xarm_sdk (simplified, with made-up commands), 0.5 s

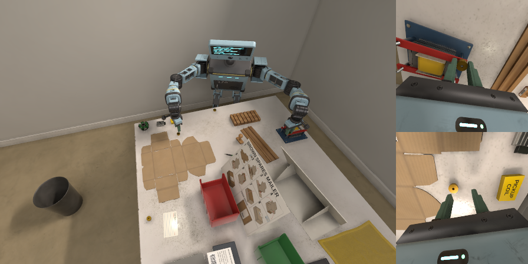R 688 -336 54, 0 1 -100, -78 -63 0, 44. L 637 467 79, 0 0 -100, 51 -86 0, 24. Base. Camera 1603 19 1107, -64 -14 -75, -18 98 -3
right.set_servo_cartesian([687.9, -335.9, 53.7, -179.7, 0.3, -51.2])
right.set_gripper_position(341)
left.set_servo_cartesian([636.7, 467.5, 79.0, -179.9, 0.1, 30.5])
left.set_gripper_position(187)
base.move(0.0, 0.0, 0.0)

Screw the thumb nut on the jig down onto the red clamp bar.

right.set_servo_cartesian([687.8, -335.8, 53.7, -179.7, 0.3, -51.2])
left.set_servo_cartesian([636.4, 468.0, 78.9, -180.0, 0.1, -35.5])
left.set_gripper_position(3)
